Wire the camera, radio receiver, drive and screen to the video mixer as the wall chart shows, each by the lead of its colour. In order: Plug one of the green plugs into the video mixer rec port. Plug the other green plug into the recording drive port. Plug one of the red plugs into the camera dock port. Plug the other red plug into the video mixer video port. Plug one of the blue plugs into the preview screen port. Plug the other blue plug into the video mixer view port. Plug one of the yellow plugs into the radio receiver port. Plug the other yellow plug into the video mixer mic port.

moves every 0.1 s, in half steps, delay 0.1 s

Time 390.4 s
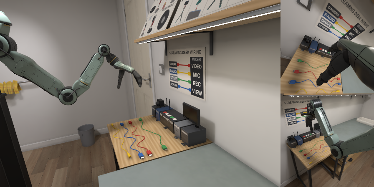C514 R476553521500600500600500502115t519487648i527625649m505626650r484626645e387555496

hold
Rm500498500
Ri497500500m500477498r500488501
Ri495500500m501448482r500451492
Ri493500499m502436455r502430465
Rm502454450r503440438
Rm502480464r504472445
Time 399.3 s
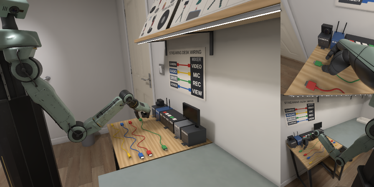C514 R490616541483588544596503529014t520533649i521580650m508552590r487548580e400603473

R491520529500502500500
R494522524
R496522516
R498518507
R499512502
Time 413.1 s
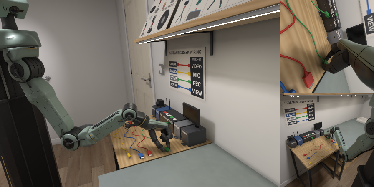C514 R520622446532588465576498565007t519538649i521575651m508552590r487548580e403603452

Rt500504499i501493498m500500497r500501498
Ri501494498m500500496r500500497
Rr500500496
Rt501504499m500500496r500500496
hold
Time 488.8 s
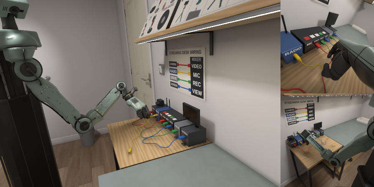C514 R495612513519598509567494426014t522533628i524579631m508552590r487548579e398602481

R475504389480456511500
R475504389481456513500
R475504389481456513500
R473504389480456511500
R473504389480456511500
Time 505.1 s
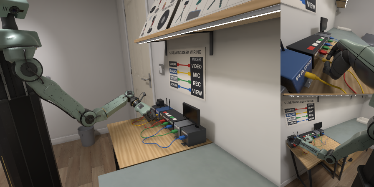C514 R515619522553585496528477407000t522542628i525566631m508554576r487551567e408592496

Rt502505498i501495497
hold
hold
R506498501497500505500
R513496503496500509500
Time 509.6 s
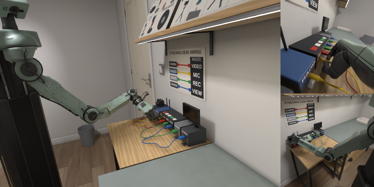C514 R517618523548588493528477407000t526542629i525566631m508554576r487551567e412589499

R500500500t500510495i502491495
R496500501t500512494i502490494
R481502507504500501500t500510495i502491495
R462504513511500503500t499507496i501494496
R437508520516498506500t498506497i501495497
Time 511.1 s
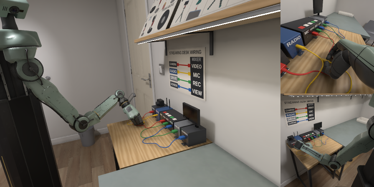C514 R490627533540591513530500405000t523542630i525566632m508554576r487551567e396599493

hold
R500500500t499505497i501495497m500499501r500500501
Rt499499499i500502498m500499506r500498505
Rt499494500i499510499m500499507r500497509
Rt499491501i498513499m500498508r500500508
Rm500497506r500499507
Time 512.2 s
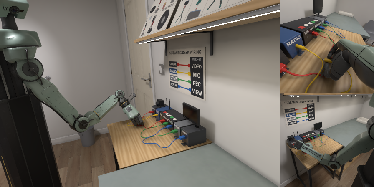C514 R490627533540591513530500405014t522533629i523579630m508552590r487549580e397599493

R500490500
R498482499
R491476496
R484474496
R482480494
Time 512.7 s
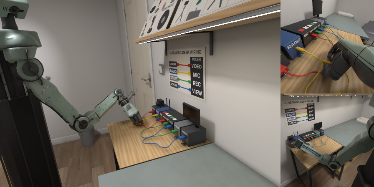C514 R488622532540591513530500405014t522533629i523579630m508552590r487549580e396599493

R482488492
R488494495
R496498499
hold
hold
R500500500
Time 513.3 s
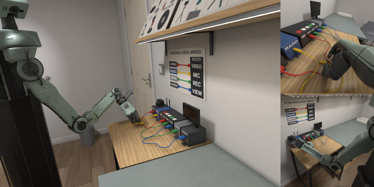C514 R485621531540591513530500405014t522533629i523579630m508552590r487549580e395600492

hold
R500498500t500502500i500499500
R500492500m500500499r500500499
R500486500t500504499i500496499m500500497r500500497
R500484498500496500500t500499500i500499500m499500500r500499500
R499488494500492500500t500501499i500498499m499500500r500499500
R498502490500490500500t500499501i500501501m500500502r500500502
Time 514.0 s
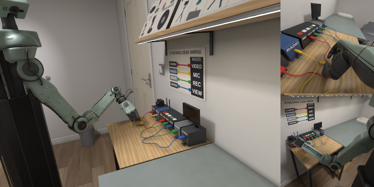C514 R485618531540591514532500405010t522535628i523577630m508552588r487548579e395600492

R500516490500488500500
R498518490500488500500
R499514494500492500500
hold
hold
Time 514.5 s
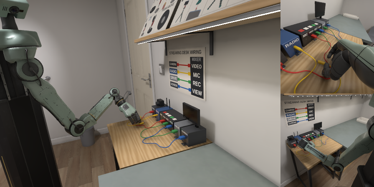C514 R485621529538591517541500409011t522535629i523578631m508552590r487548580e392603487

hold
R507506502
R514514507
R516522508
R516528508
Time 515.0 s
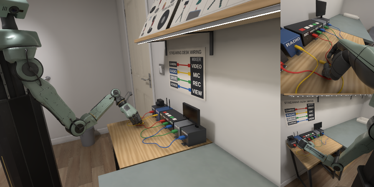C514 R487623530538591517540500408011t522535629i523578631m508552590r487548580e392602488

R509526504
R502516501
R500508500
hold
hold
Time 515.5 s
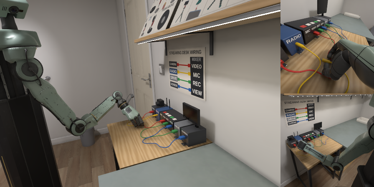C514 R489628531539591517540500408011t522535629i524578630m508552590r487548580e393602488

Rt500502499i500499500
Rt500505500i500496501
hold
Rt500503500i500501501
hold
hold
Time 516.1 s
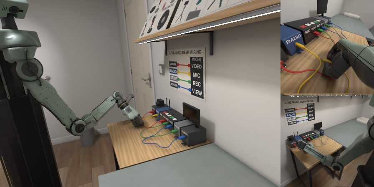C514 R489627530539591517540500408005t522540629i524576631m508552590r487548580e393602488

Rt500501500
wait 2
Rt500503500
hold
Rt500503500
Rt500502500
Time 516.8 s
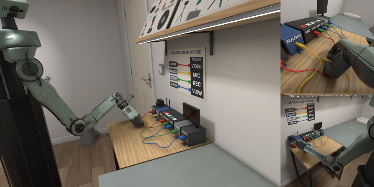C514 R489628531539591517540500408003t522543629i524577630m508552590r487548580e393602488

Rt500502500
Rt500502500
Rt500502500
Rt500503500
hold
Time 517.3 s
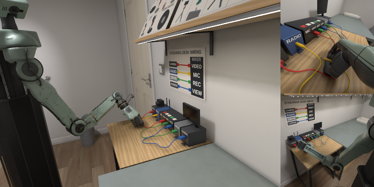C514 R489628531539591517540500408000t522546629i524577630m508552590r487548580e393602488

Rt500503500
Rt500503500
hold
Rt499503500
Rt500500499i500499500r500500499
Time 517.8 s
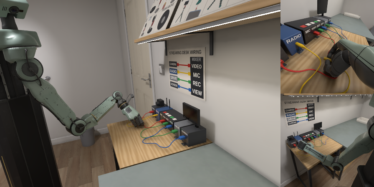C514 R489628531539591517540500408000t523550629i524577630m508552590r487548580e393602488

Rt500502498i500496499m500500497r500500497
Rm500499496r500500496
hold
Rm500500496r500500496
Rm500500496
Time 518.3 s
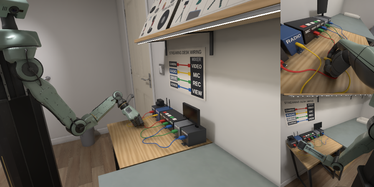C514 R489628531539591517540500408000t522550628i524576629m508552586r487549576e393602488

Rm500500496r500500497
R498504500t501503498i501496499m500500496r500501497
R498496500t501506496i501493498
R500486500t501509495i501490497m500501497r500501497
R506466499498500499500t501509495i501491496m500501497r500501497
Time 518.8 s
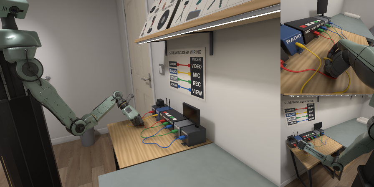C514 R489627531538591517540500409000t523551628i524575630m508552580r487550571e393602488

R513450493495502497500
R527446485491506496500t501506497i501494498m500501498r500501498
R545454474486512493500t501503498i501497499m500501498r500501498
R562476468482514492500
R570500466477516491500t501504498i501496498
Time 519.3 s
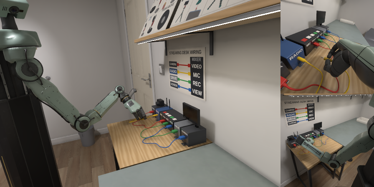C514 R497615526543590506535490407000t523550628i524575630m508554576r487551567e399598492

R564512476482512492500t500505497i500495498
R553516489488508495500t501507496i501494497
R541516500t501508496i501493497
R533514508t501509495i501492496
R523510509t501510495i501491496
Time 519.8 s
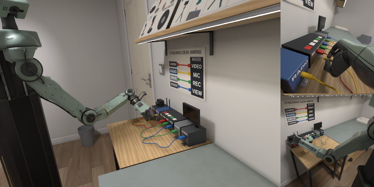C514 R513619522546588492526478406000t523550628i524575630m508554576r487551567e410590498

R514506505
Rt501508496i501492497
Rt501505497i501495498r500501500
Rt501503498i501496499
hold
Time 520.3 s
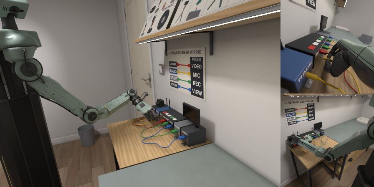C514 R515619522547588492526478406000t523550628i524575630m508554576r487552567e411589499

hold
R504500509498500507500t500504498i500496498
R509500518495502512500
R510500514496502509500t500505497
R508500506
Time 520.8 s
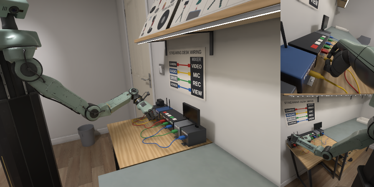C514 R516619524542590490527477406000t522550628i524575630m508554576r487552567e414586501

R506498501t501505497
R504498501i501495498
R507500502
R509500502
R509498502
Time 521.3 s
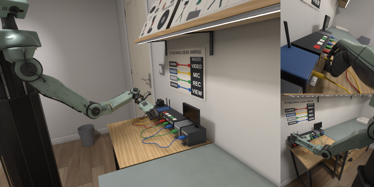C514 R518620525541591490527477406000t522550628i524575630m508554576r487552567e417583503

R509498502t502506497i501494497
Rt502507496i501493497
Rt502508496i501492497
Rt503509495i502491496
Rt503510495i502490496
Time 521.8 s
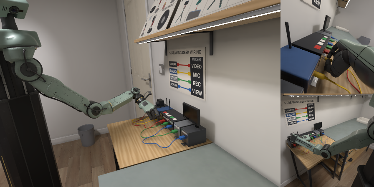C514 R518619525541591490527477406000t521550628i524575630m508554576r487552567e417583503

hold
R507500502
hold
hold
hold
R504500499
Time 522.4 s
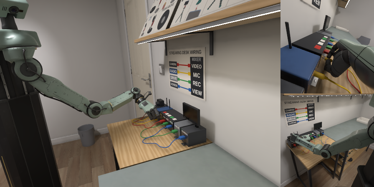C514 R518619525541591490527477406000t521551628i524575630m508554576r487552567e417582503

R500500498
R493500498
R488500495
R486500495t502507497i501494497
R489498497t502504498i500496498
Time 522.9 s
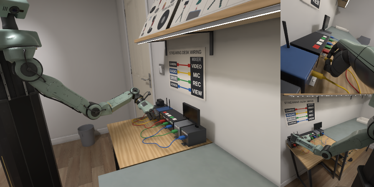C514 R517619525541590490527477406000t522551628i524575630m508554576r487552567e416584502

hold
R500500500
hold
hold
hold
R505498503500500502500
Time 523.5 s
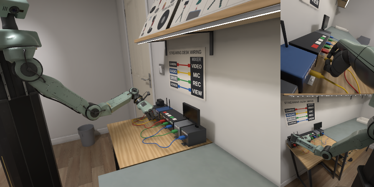C514 R516619524541591490527477406000t522550629i524575630m508554576r487552567e415585502

R510496506499500502500
R510496506
R507498502
R507498502
R507500502
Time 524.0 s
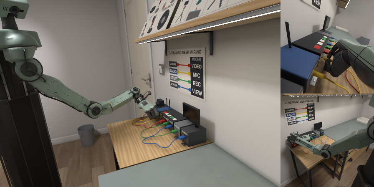C514 R518619525540591489527477407000t522550629i524575630m508554576r487552567e417582504

R507500502
R507500502
hold
Rt502506497i501495498
Rt502507496i501494497
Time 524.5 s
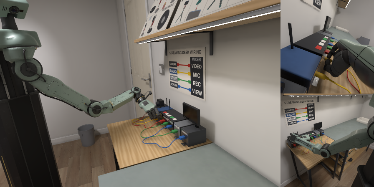C514 R519619526540591489527477407000t522550628i524575630m508554576r487552567e418581504

Rt502508495i501492496
Rt502511494i502490495
Rt503514491i503486493r500499501
Rt503515491
R504500501
R507500502
R509498502i502485492
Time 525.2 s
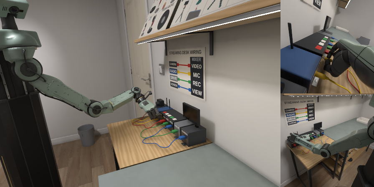C514 R519619526540591489527477407000t523551628i524575630m508554576r487551568e418581504

R509498502
R506498501500502500500
R506500501
R509500502
hold
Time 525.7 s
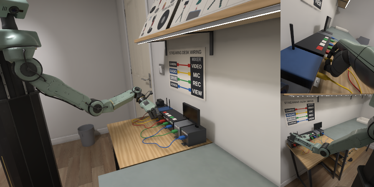C514 R520619526540591489526477406000t522551628i524575630m508554576r487551568e420579505

R509498502
R511500503
R513500503
R513498503
R513498503
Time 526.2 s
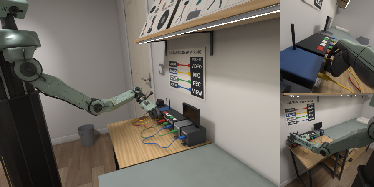C514 R521619527540591488526477406000t521551628i524575630m508554576r487551568e420578505

R514498505
R516498504
hold
hold
R509498502
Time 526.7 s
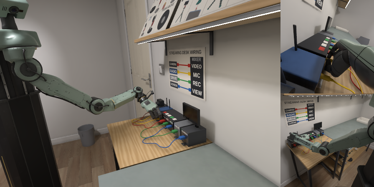C514 R522619527540591488526477406000t520551628i524575630m508554576r487551568e421577506

hold
hold
R504498501t503507496i501492496
R502498500t501500500i500499500
Rt500499500i500501500
Rt500499500
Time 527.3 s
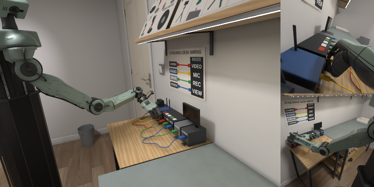C514 R522619527540591489526477406000t520550628i524575631m508554576r487551568e421578506

R500500500t500499500i500501500
R496502499t500499500i500502500
R491502496t500496500i499504500
R486500495i499504500
R484498494t501496500i500502500m500499503r500499502
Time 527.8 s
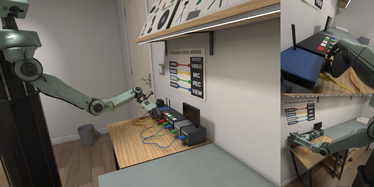C514 R521619526540591489526477406000t520547628i523579631m508554576r487551568e420579505

R484500494t501493500i500499500m500499507r500499506
R491500496t501493501i500498500r500499506
Rt501494501i500497500m500500507r500499507
Ri500497500m500500507r500499506
Rt501499500i500497500m500500506r500499505
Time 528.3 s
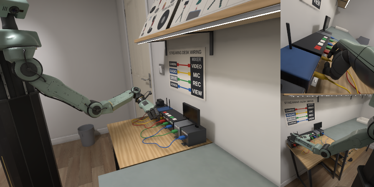C514 R518619526540591489526477406007t521539629i523578631m508553584r487549576e418582504

R498498500t501497500i500501500
R496490499t500493500i499505500m500500502
R489480497t500490502i499508500
R475472492t500492499
R460470487t500492500
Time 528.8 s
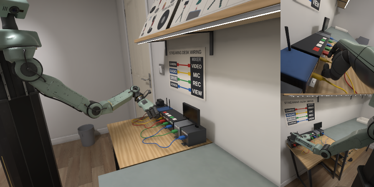C514 R516616525540591489526477406018t522531630i523583631m508553590r487549579e417582503

R442474481500498500500t500497499
R428482474500494500500t500499500i500501499
R423484472500490500500t500501500
R423484473498486500500
R435488477498486500500
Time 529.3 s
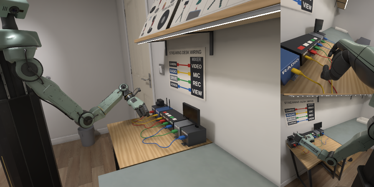C514 R498609519541591492532478408023t522527629i522585630m508553590r487549579e404594496

R450492481498490500500
R473494490499494502500
hold
R500502498
hold
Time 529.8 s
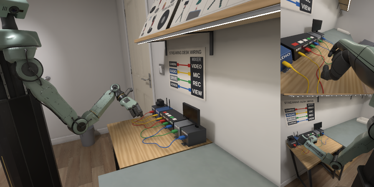C514 R489607516541591495539477411023t522527629i522585630m508553590r487549579e395601490

hold
hold
hold
hold
hold
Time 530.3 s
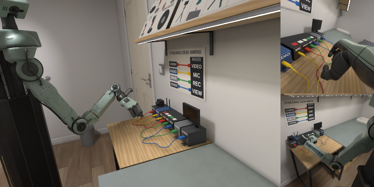C514 R489608516541591494539477411023t522527629i522585630m508553590r487549579e395601490

hold
hold
hold
hold
hold
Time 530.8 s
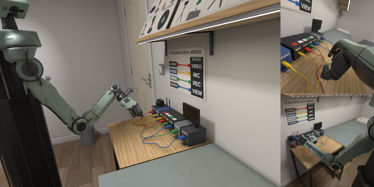C514 R489608516541591494539477411023t522527629i522585630m508553590r487549579e395601490

done
